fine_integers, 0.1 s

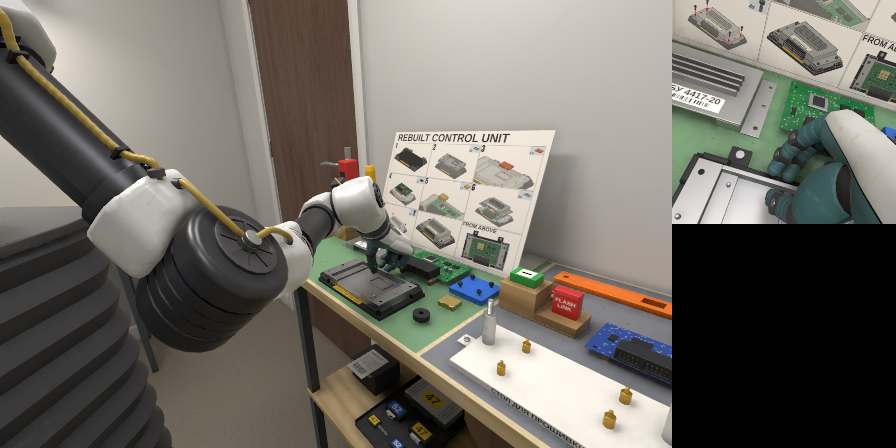R 442 -474 28, 21 29 -93, 69 -72 -7, 11, tips 15 33 123, 24 59 125, 7 61 124, -10 42 57, -22 41 52. Base. Camera -199 -581 356, 90 28 -32, 26 -96 -9
44214,-47389,2849,-27040,-10641,-4565,1149,1516,3349,12331,2427,5859,12489,691,6136,12445,-994,4210,5734,-2202,4114,5205,0,0,0

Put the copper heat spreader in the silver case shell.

44175,-47398,3900,-27038,-10637,-4547,1792,1518,2969,12373,2327,6259,12589,591,6236,12545,-994,4010,6334,-2102,3914,5705,6,7,0
